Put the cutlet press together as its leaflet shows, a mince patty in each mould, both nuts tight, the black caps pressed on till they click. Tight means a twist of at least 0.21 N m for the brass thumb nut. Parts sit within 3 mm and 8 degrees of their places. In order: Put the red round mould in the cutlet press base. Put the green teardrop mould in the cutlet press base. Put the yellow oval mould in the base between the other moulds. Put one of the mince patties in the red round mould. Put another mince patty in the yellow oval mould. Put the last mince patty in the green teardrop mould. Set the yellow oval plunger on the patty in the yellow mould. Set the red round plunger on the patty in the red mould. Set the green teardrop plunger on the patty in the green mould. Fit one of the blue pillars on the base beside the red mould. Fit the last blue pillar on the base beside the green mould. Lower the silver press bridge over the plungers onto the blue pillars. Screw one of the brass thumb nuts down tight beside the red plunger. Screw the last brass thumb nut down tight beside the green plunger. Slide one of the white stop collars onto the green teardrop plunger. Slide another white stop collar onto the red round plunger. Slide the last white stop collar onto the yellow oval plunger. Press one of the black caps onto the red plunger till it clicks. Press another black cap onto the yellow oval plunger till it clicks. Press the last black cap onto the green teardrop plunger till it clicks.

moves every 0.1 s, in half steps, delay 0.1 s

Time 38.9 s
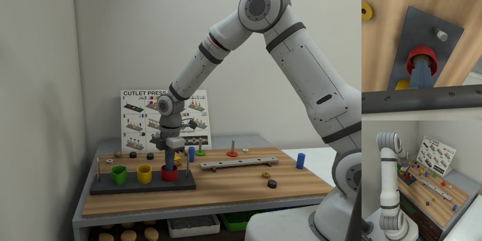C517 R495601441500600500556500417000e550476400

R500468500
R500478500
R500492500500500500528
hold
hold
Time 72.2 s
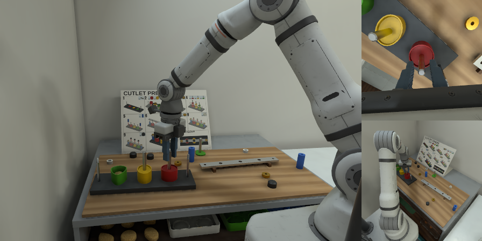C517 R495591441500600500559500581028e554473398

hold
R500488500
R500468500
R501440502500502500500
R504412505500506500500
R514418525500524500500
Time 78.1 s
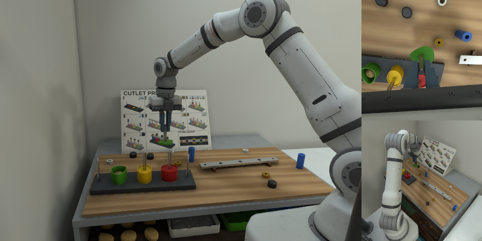C517 R486576466500600500588500548010e549480407

R432500436500422500500
R433500438500422500500
R433502438500422500500
R434504435500424500500
R435504437500424500500
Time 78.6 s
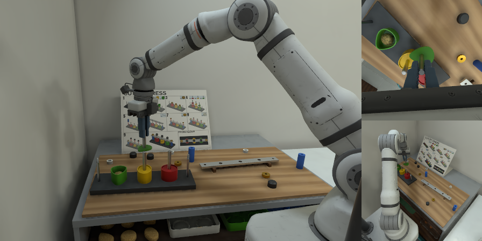C517 R470576451500600500542500591010e542482402

R438506440500426500500
R442510446500434500500
R455514459500450500500
R472516474498466501500
R487512487500484503500
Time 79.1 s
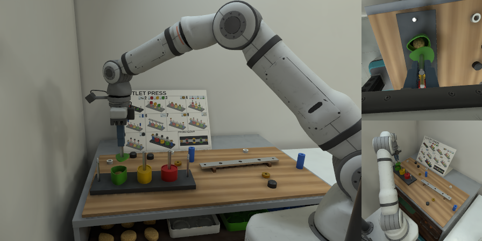C517 R455579436501600500482500598010e533487397

hold
R499500498500500500500
hold
hold
R501518502500502500500
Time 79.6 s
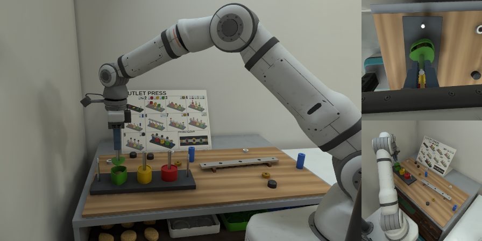C517 R453580434500600500475500597010e532488396

R500538503500504500500
R500542503
R500530500
R502522499
R500522500
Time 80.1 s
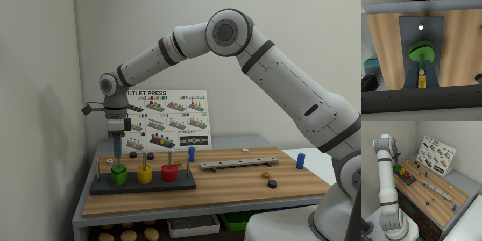C517 R453587435500600500477500597010e530491397

R498514501
R500504500
hold
hold
R500500500500500500518
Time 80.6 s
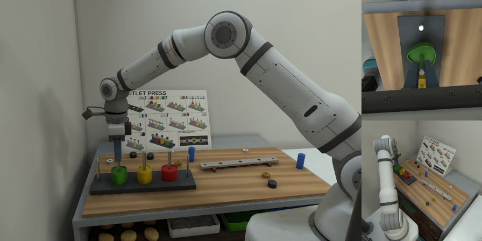C517 R453590435500600500477500597010e530492398

hold
hold
hold
hold
hold
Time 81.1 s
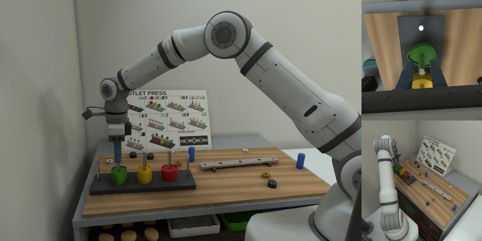C517 R453591435500600500477500597028e529492398

R500490500
R500470500
R503444500
R508422504500502500500
R531432524500514500500
R565468553500530500500
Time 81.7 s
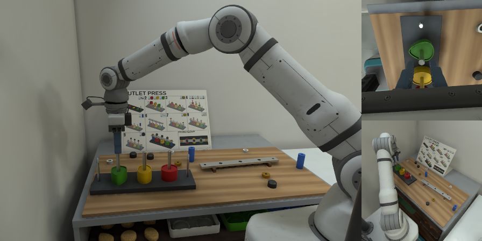C517 R454580435500600500477500597028e533488397

R591504574499540498513
R599520578499544498500
R598524576500544500500
R599524578500544500500
R597526579500544500500
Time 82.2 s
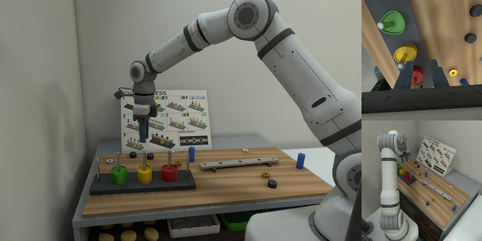C517 R475579452500600500511500599037e544481403

R596526577502544499500
R596528577502544499500
R596528577500544500500
R594532574500542500500
R586532567500538497500
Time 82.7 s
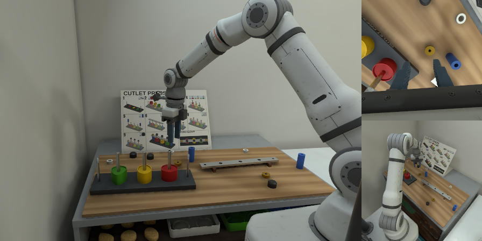C517 R503587475499600499553501585041e557480415

R569530553500530497500
R545530538500522500500
R526524520500512500500
hold
R501500502
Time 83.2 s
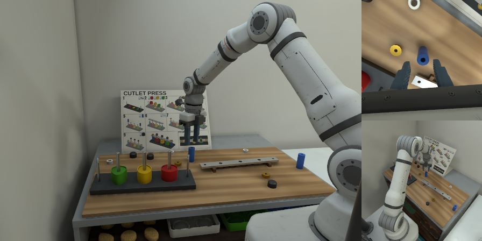C517 R516594485500600499569501573041e560483421

hold
hold
R500524500
R500546500503500500500
R500556500
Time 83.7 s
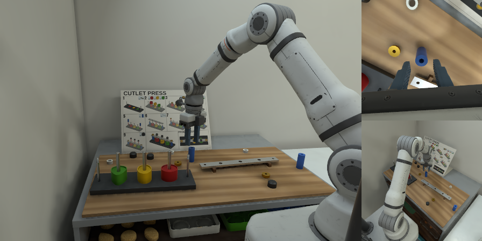C517 R516596485500600500569500573041e560484422

R500546500500500500473
R502528499
R500510500
hold
hold
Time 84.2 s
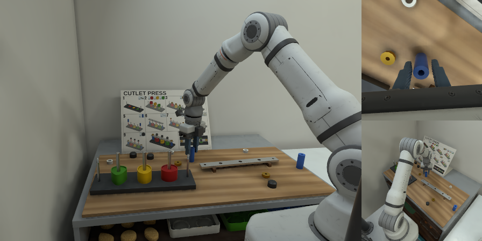C517 R516606486500600500569500573031e557488425

hold
R500500500
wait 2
R500482497
R498460491
R497436467
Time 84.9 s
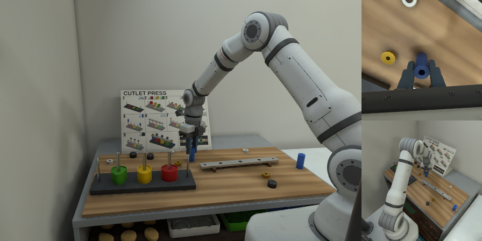C517 R516605485500600500569500573025e557487425

R493424439
R490418416
R490416406
R489416402
R489418402
